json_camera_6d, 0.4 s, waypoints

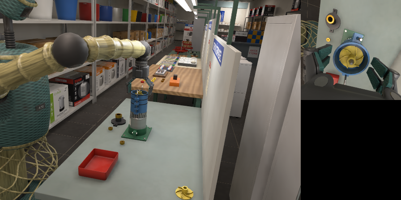R -59 -41 1286, -7 95 32, 98 13 -16, 104. Base. Camera 1359, 7 -95 -32
{"arm": {"position": [-0.059, -0.041, 1.286], "rotation": [0.195, -0.300, 0.934, 0.978, 0.128, -0.163], "gripper": 0.104}, "base": [0.000, 0.000, 0.000]}

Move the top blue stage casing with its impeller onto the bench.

{"arm": {"position": [-0.059, -0.039, 1.286], "rotation": [0.196, -0.299, 0.934, 0.978, 0.129, -0.164], "gripper": 0.075}, "base": [0.000, 0.000, 0.000]}
